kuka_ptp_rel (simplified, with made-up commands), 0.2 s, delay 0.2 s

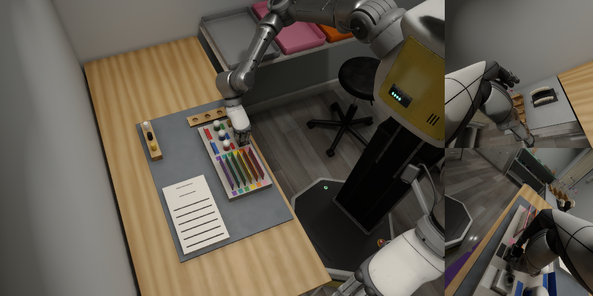R joints -9 68 -19 115 94 -51 -65, 389 -393 69, 4 6 -100, 25 97 7, 13, tips 15 29 134, 17 67 135, 7 49 67, -11 47 60. L joints 72 58 -36 117 66 -103 62, 647 222 557, 0 0 -100, -100 0 0, 104, tips 9 10 133, 25 -112 135, 7 -113 135, -11 -113 131. Torso joints 868. Base. Camera 920 199 1156, -34 -46 -82, -81 59 0

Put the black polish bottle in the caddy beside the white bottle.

R: PTP_REL {A1 0.09, A2 -0.23, A3 -0.17, A4 -0.30, A5 -0.08, A6 0.00, A7 -0.23}
R: GRIP(0.0)
R: SET_thumb({thumb_x 0.0, thumb_y -9.6, thumb_z 2.6})
R: SET_index({index_x -1.3, index_y 8.6, index_z 3.4})
